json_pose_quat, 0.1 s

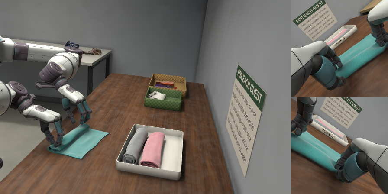R 648 -136 833, 32 -7 -95, 94 -12 32, 1, tips 19 43 153, 30 64 155, 6 65 154. L 668 46 852, 21 -4 -98, -95 24 -22, 32, tips 21 -32 153, 30 -84 155, 6 -84 155. Base. Camera 1093 -1069 1402, -10 94 -33, 99 14 9
{"right": {"position": [0.648, -0.136, 0.833], "rotation": [0.133, 0.743, 0.648, 0.096], "gripper": 0.001, "thumb": [0.019, 0.043, 0.153], "index": [0.030, 0.064, 0.155], "middle": [0.006, 0.065, 0.154]}, "left": {"position": [0.668, 0.046, 0.852], "rotation": [0.074, -0.612, 0.784, -0.080], "gripper": 0.032, "thumb": [0.021, -0.032, 0.153], "index": [0.030, -0.084, 0.155], "middle": [0.006, -0.084, 0.155]}, "base": [0.000, 0.000, 0.000]}

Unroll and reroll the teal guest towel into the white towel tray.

{"right": {"position": [0.649, -0.136, 0.832], "gripper": 0.000, "thumb": [0.023, 0.059, 0.149], "index": [0.029, 0.052, 0.151], "middle": [0.007, 0.061, 0.153]}, "left": {"position": [0.664, 0.047, 0.851], "rotation": [0.065, -0.615, 0.782, -0.072], "thumb": [0.021, -0.031, 0.154], "index": [0.030, -0.084, 0.154]}}
